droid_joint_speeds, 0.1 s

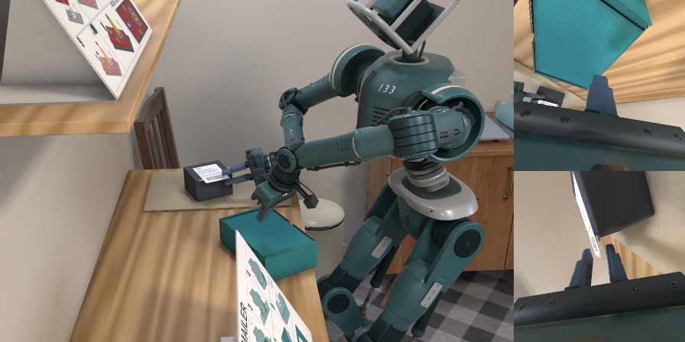R joints 33 56 -78 127 -31 -85 9, 452 -257 867, 92 -27 -28, -27 8 -96, 22. L joints 113 43 -126 113 -83 38 2, 465 109 927, 23 -41 -88, 87 48 1, 0. Torso joints 371. Base. Camera 882 1389 1670, -27 -87 -42, -95 31 -2

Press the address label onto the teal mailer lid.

[0.00, 0.08, 0.00, 0.05, 0.00, 0.10, 0.00, 1.00, 0.00, 0.00, 0.00, 0.00, 0.00, 0.00, 0.00, 1.00, 0.000, 0.000, 0.000, 0.00]
